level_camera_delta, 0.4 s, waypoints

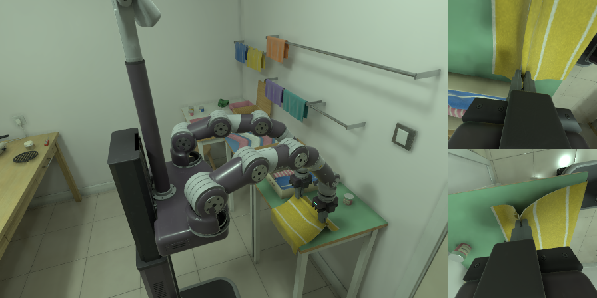R 379 866 834, 1 100 1, -94 1 -33, 3. L 317 866 995, -1 100 0, -94 -1 -33, 8. Base. Camera 927, -3 50 86, 100 6 0

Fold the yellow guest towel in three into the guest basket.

R488455497499493499501 L479454492500493499498
